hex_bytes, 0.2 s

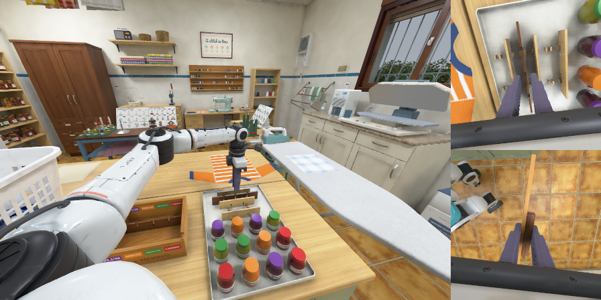R 402 244 -119, 0 100 0, 100 0 2, 19. L 49 443 561, 0 100 0, 19 0 -98, 20. Base. Head 46 25. Camera 540, 0 42 91, 100 0 0

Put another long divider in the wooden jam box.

800800800800800800FFF80380785E800800800D7F800800800800800
